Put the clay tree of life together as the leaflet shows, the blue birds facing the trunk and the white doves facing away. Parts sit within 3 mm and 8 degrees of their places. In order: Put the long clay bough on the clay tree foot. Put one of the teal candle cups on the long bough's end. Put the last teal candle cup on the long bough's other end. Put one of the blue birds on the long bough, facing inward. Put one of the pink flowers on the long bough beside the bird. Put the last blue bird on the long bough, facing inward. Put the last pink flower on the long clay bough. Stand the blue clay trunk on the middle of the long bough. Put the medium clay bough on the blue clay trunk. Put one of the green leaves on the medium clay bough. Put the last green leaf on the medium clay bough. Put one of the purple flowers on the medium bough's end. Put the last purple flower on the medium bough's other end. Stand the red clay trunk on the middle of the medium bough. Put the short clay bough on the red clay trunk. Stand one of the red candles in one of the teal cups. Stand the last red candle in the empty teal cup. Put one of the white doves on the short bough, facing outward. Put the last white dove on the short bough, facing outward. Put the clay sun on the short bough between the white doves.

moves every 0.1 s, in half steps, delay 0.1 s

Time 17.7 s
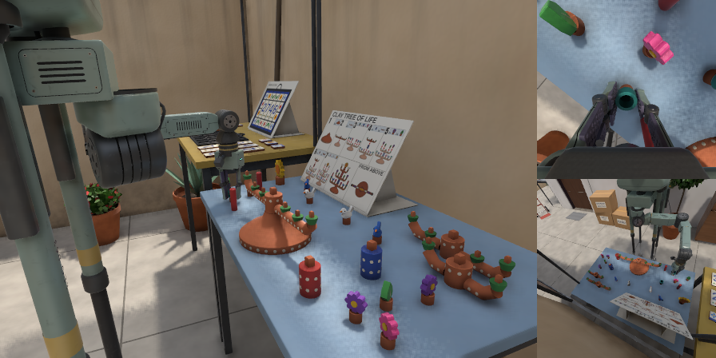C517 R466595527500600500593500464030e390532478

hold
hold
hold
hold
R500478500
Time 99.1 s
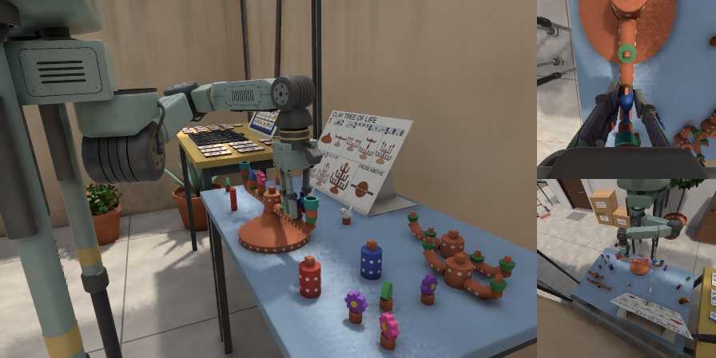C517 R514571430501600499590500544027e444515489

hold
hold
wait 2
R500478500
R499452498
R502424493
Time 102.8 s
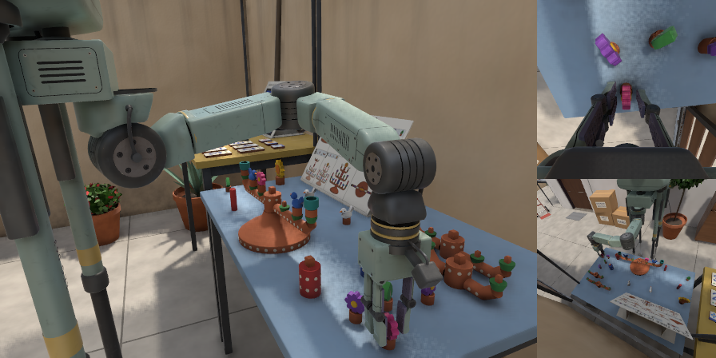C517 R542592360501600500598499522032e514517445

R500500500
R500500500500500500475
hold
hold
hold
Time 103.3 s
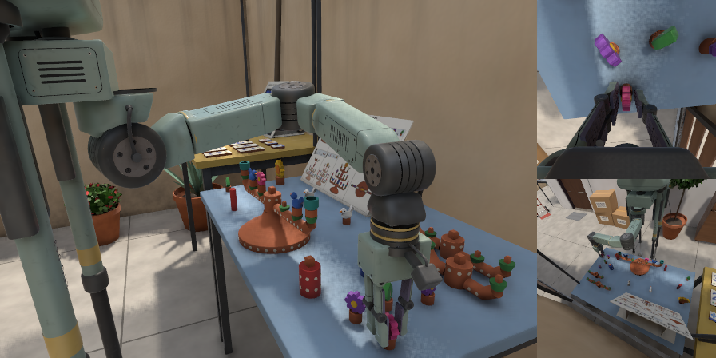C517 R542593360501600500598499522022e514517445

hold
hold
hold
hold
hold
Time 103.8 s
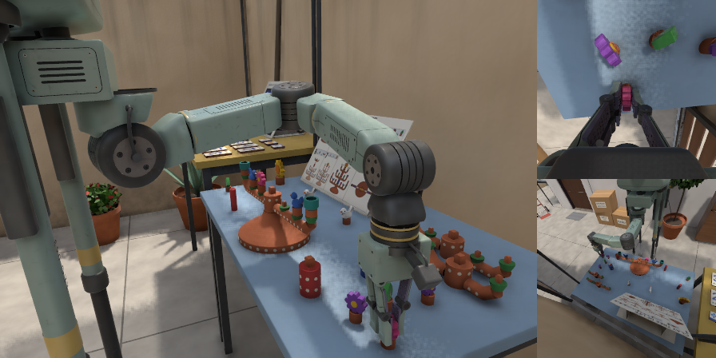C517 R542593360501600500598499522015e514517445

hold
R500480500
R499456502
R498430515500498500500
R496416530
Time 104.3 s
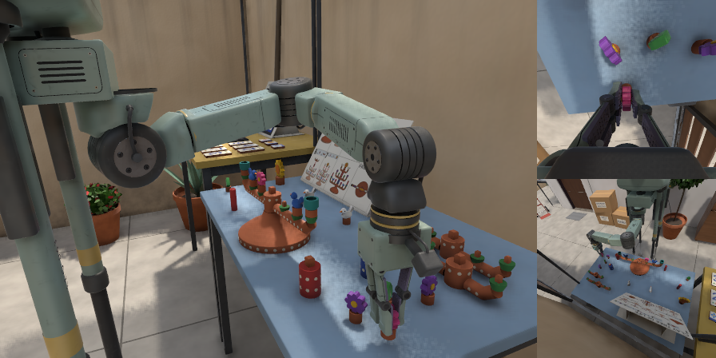C517 R541587361501600500598499522014e514515446

R495416554501496502500
R492424573501494502500
R492442588501494502500
R491454598501492502500
R490466601501492502500
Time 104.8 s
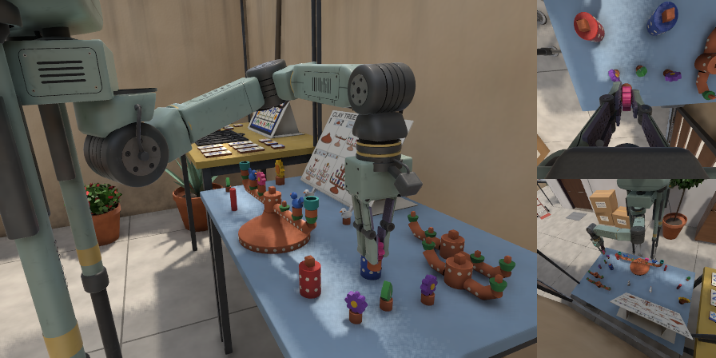C517 R540568376501600499597499526014e502505458

R489470605502494499500e425502565
R487472606502494499500
R489474605501492502500
R485474606501492502500
R480474604501494502500
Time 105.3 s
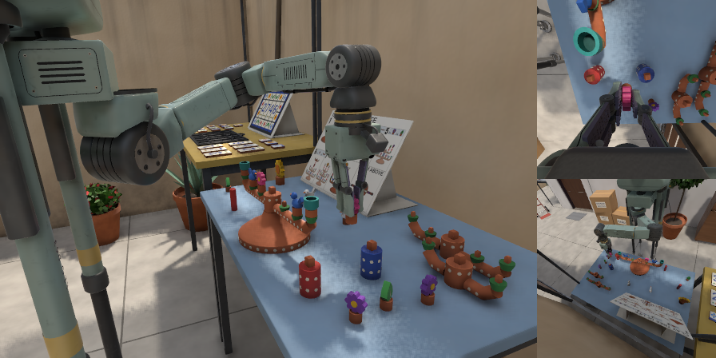C517 R537559406501600499594500533014e482505475

R473474602502494499500
R465472600502492499500
R452470591501492502500
R439472582501494502500
R426476567501494502500
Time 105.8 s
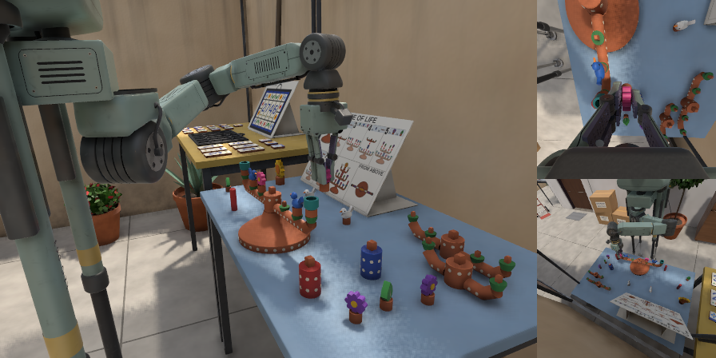C517 R527552431501600499592500539014e458506485

R414482556502494501500e388490510
R419504542501496502500e392482500
R432528532e410500499
R462540519501498502500
R488538508
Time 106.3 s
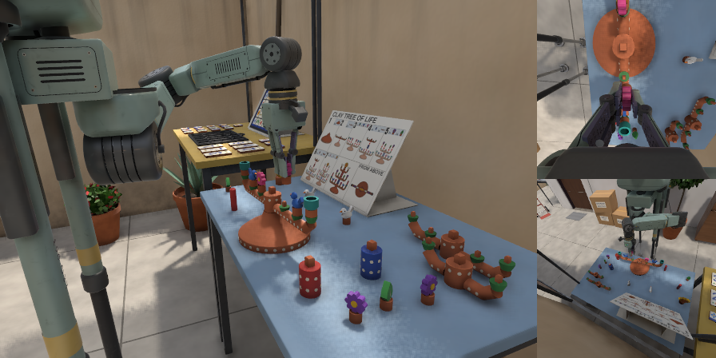C517 R508553444501600500591499542014e431505487

R500522500
R501506498
hold
hold
R499514498
R499526498498500499500
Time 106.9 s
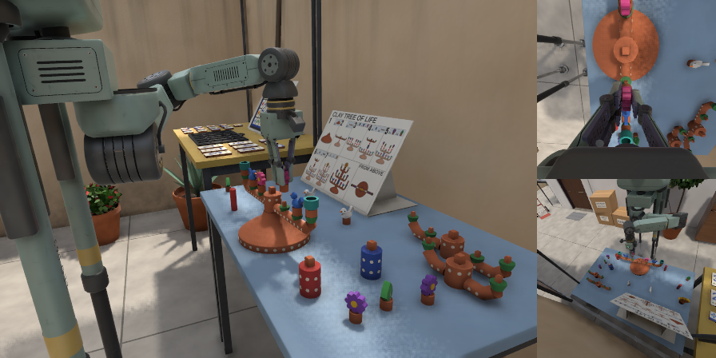C517 R507557444500600500591500542014e429508488

R499528498
R500520500
R500518500
R500514500
R500514500
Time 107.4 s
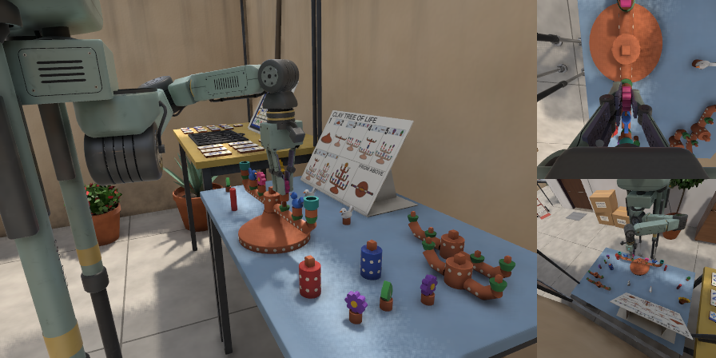C517 R507562444501600499591500542014e428511488

R500512500
R500510500
R500508500
hold
R500502500
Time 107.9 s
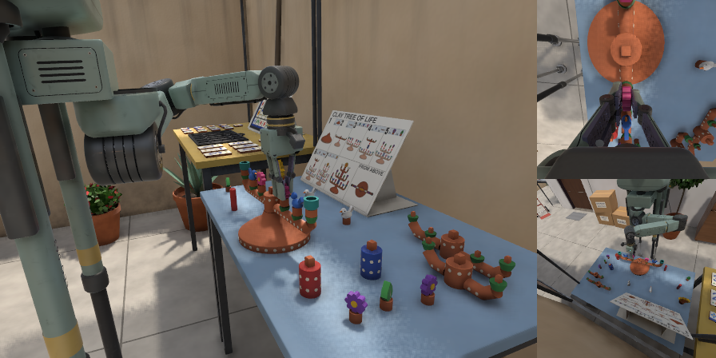C517 R507566444501600499591499542014e428513489

hold
hold
R500500500500500500517
hold
hold
hold
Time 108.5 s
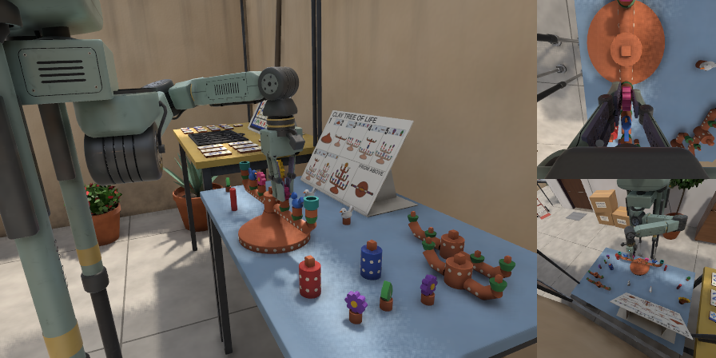C517 R507566444501600499591499542020e428513489

hold
hold
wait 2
R499478498
R503452497
R515430487
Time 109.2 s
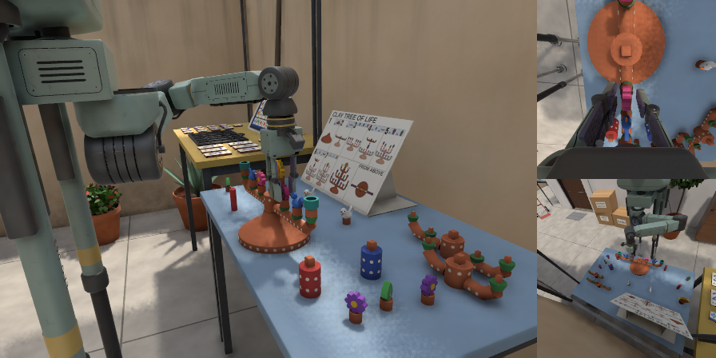C517 R507565444501600499591499542032e428512489

R532426474500500500526
R557446452500498500500
R577474434501494502500
R586498425501494502500
R589508426500494500500
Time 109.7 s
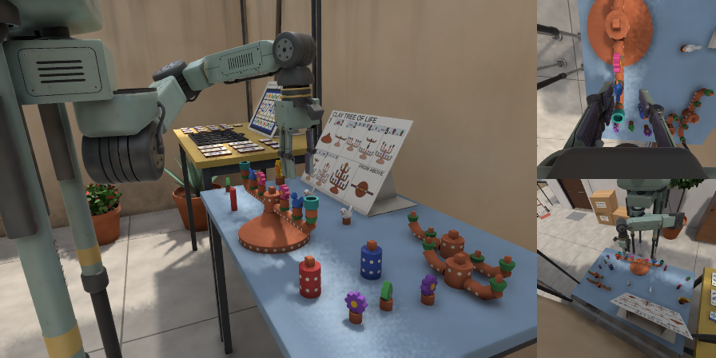C517 R518550434501600499590500544045e444501486

R589518426499494498500
R586526429
R582540430499496498500
R574554439499494498500
R555572453
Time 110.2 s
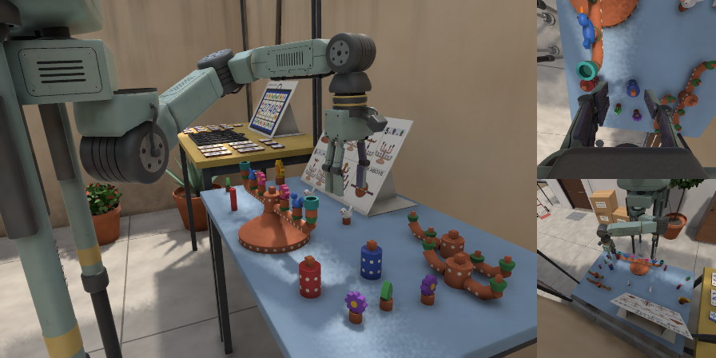C517 R541555415500600500588500548058e474498476

R535584471499496498500
R518576484
R507554496
R500526500
hold
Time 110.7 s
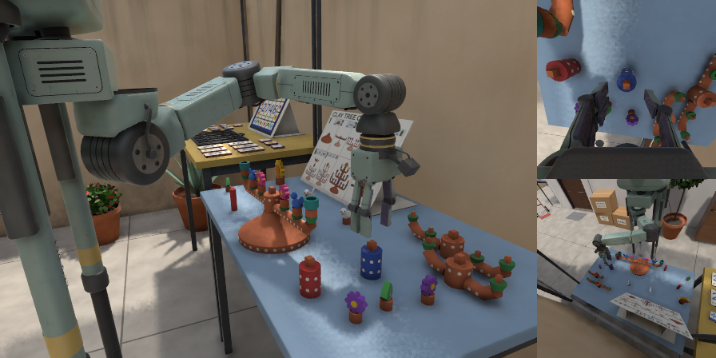C517 R549572408500600500586500550058e486505472

hold
hold
R499526502501500498500
R497554505
R497574503
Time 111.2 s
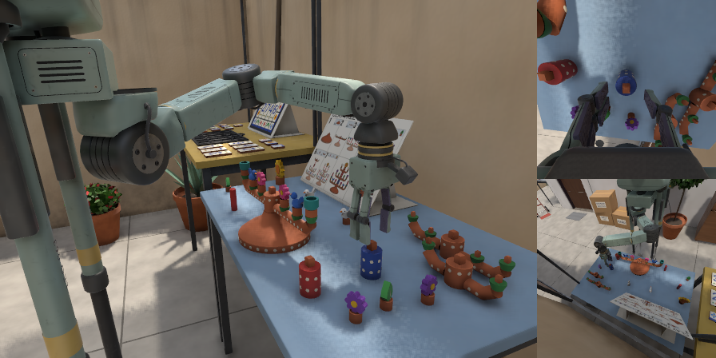C517 R549578408501600500586499551058e486506473

R500576500
R500560500
R500540500
R500520500
hold
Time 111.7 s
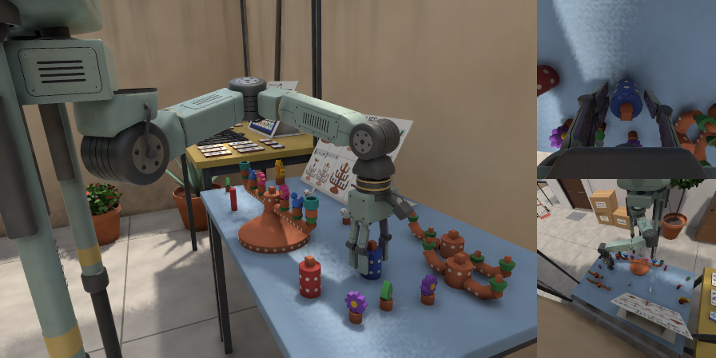C517 R549592409501600500586499551058e488514473

R500500500
R500500500500502500473
hold
hold
hold
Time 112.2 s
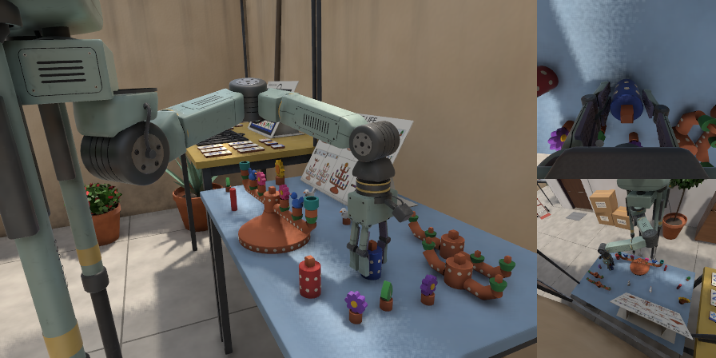C517 R549593408501600500587499550047e488514473

hold
hold
hold
hold
hold
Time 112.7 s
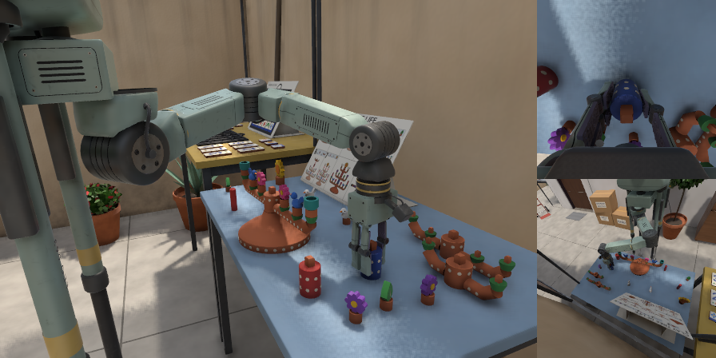C517 R549593408501600500587499550040e488514473

hold
R500478500
R499452502
R498422513
R495404526
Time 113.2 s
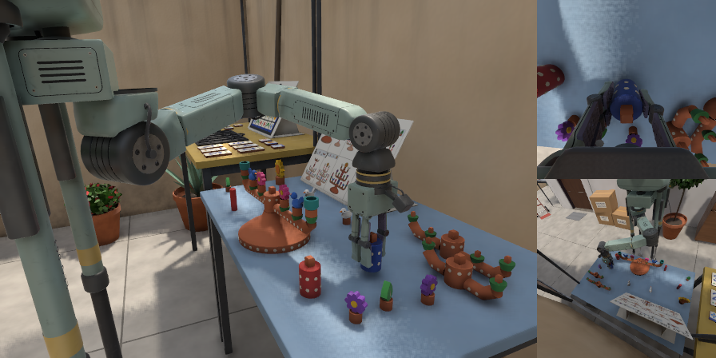C517 R549587409501600500587499550040e487512474

R493406546500502500500
R488418566
R481432587501504502500
R474446597
R461454597500504500500
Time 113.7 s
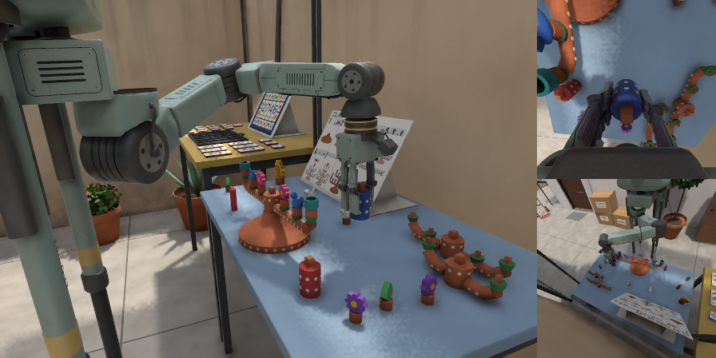C517 R545565425501600500588499548040e474502478

R449456590
R433456578502502501500
R423456566501504502500
R412458557
R406460548501502502500
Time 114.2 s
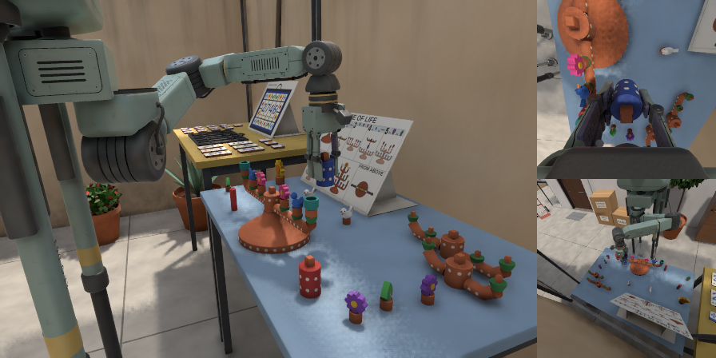C517 R529553446502600500589498545040e449500485

R402464543501502502500
R404470541501504502500
R409490537
R420512532
R451530518
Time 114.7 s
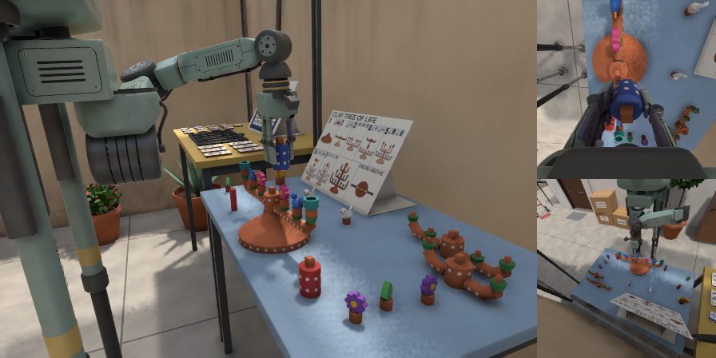C517 R504547457502600500590498543040e420501485

R483534507
R500524500
R502510499
hold
hold
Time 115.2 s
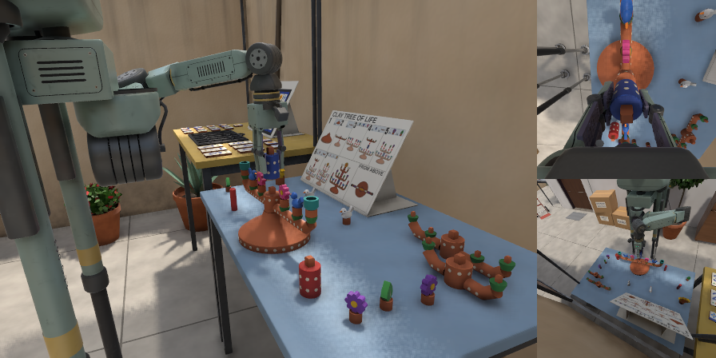C517 R500553459501600500590499543040e414506484

R500512500500502500500
R501524498
R501528498498502501500
R500522500
R500516500
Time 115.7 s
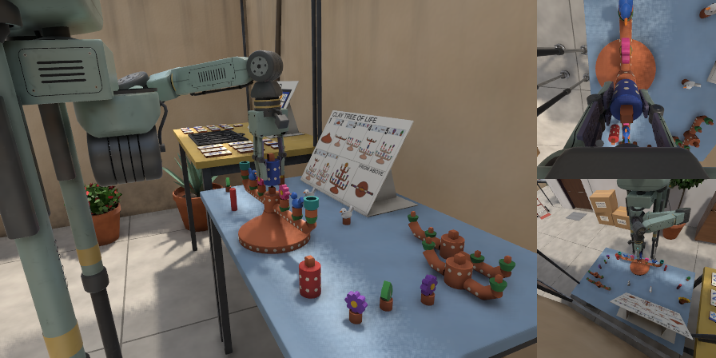C517 R500557459501600500591499542040e414508485

R500514500
R499516498
R499518498
R500514500
R500512500
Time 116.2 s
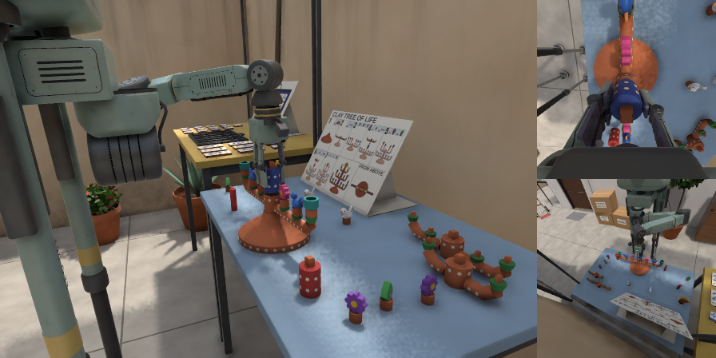C517 R500562459501600500591499542040e414510486

hold
hold
hold
R500500500500500500518
hold
hold
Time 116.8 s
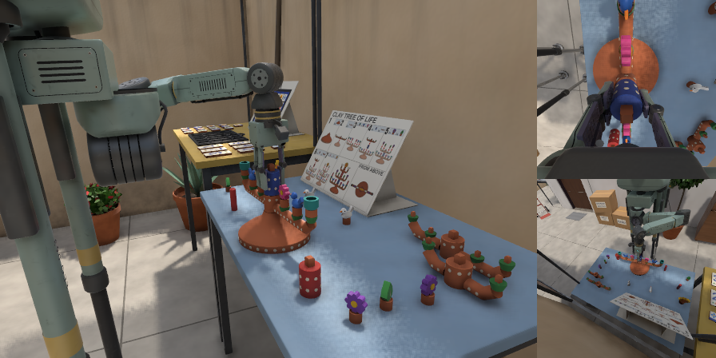C517 R500563459501600500591499542040e413511486

hold
hold
hold
hold
hold
R500480500
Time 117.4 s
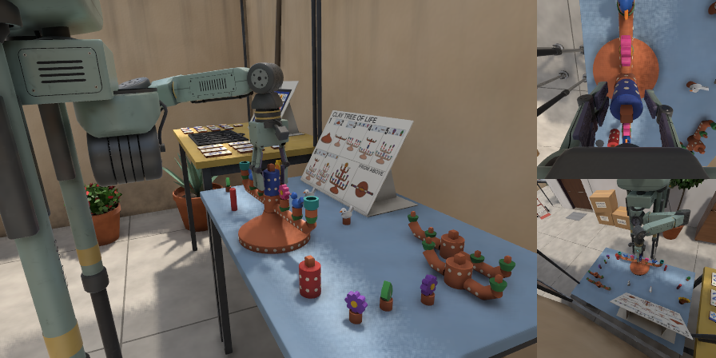C517 R500563459501600500591499542058e414511486

R500454500
R500428500
R506414498500500500503
R534424488
R566448475500502500500
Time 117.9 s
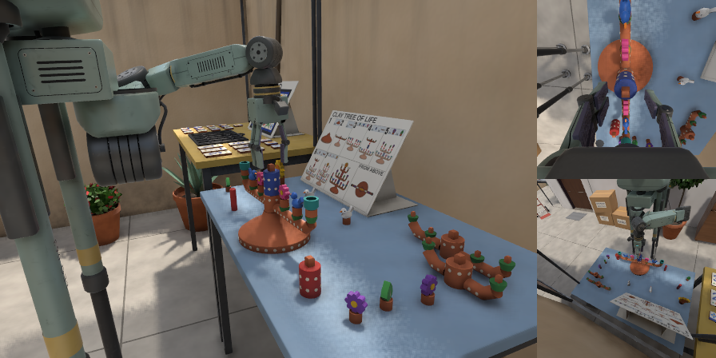C517 R501547458501600500591499542061e414505484

R592478465
R598504463500502500500
R600518465500502500500
R602526464500504500500
R600530463
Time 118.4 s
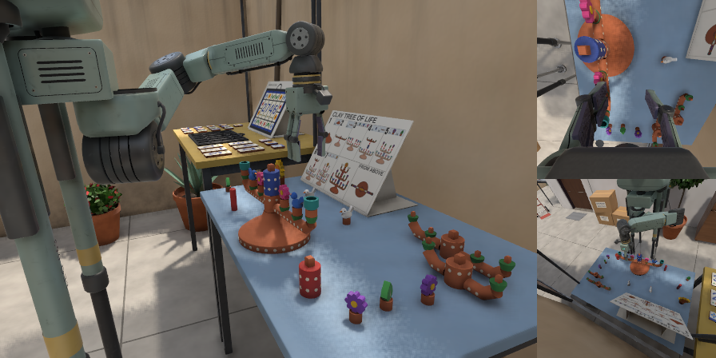C517 R525545449500600500592500540061e440497485

R598530463501502498500
R598530463501502498500
R601530462499504498500
R602530464
R598530465501502498500
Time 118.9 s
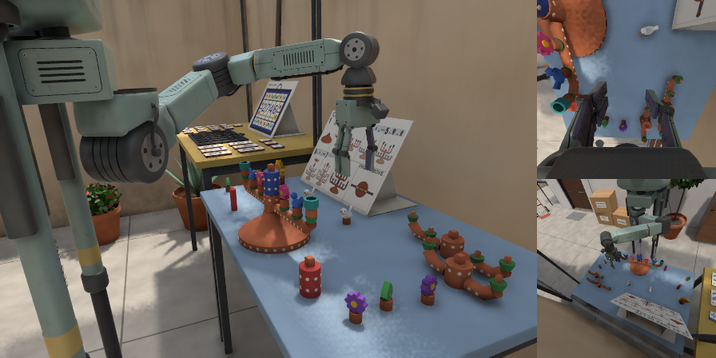C517 R551553440500600499593501537061e468499480

R598530465501504498500
R600532463
R600534465501502498500
R600534465501502498500
R600538465501504498500
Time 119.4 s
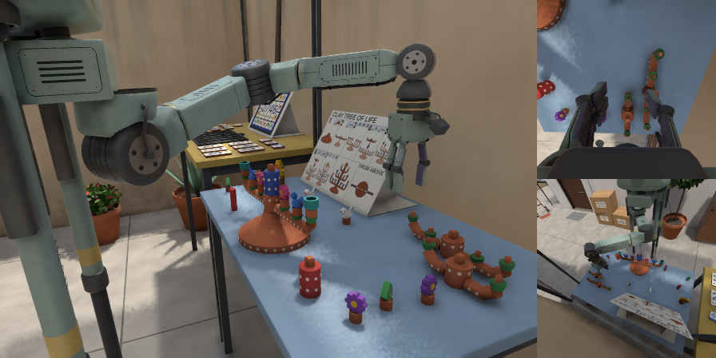C517 R577560430499600500594500535061e492504467

R596544466
R581554470
R562562478
R536558487
R514546498
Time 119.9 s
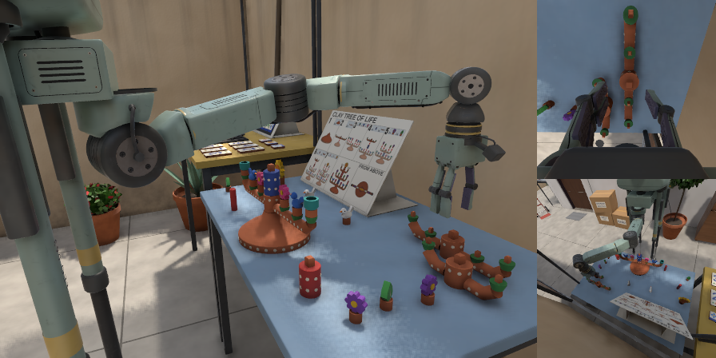C517 R598573422500600500594500534061e511513450

R501526502
hold
hold
hold
R501528504
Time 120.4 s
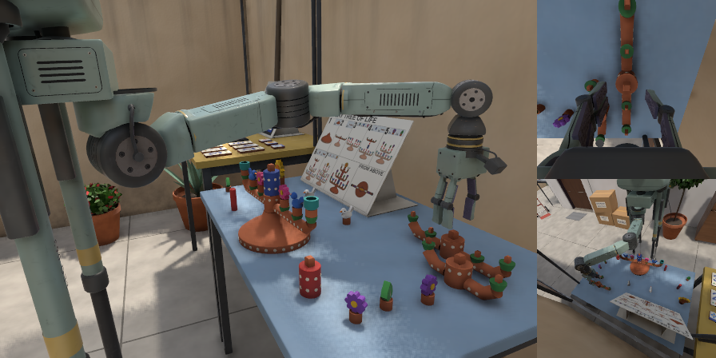C517 R598577422501600500594499534061e512516449

R499554504498502499500
R499574502
R500572500
R500560500
R500542500
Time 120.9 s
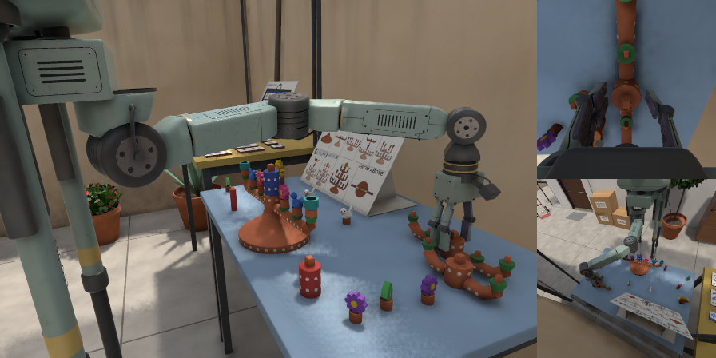C517 R598592423501600499594499533061e512523451

R500518500
hold
hold
R500500500500500500472
hold
hold
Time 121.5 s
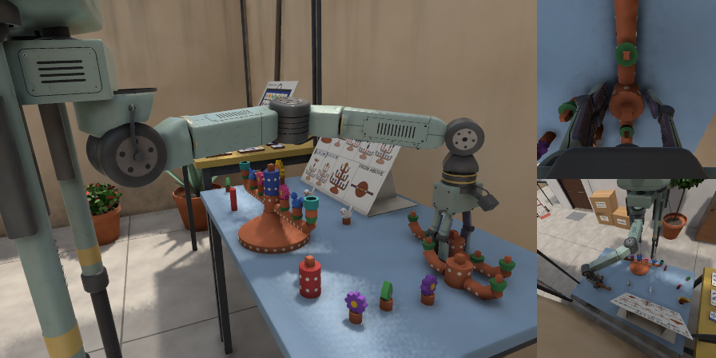C517 R598596423501600499594499533061e512526451

hold
hold
hold
hold
hold
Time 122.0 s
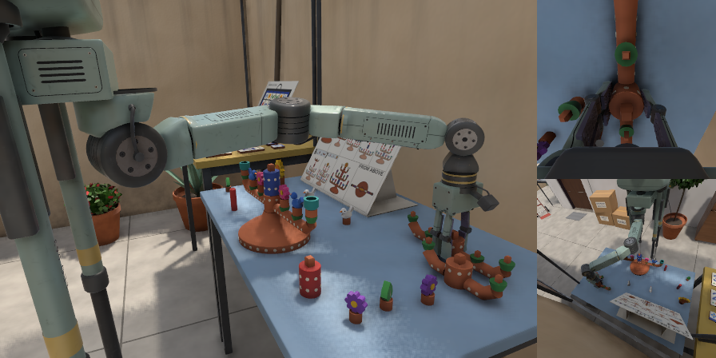C517 R598596423501600499594499533045e512526451

hold
hold
R498478501
R497454503
R489424505
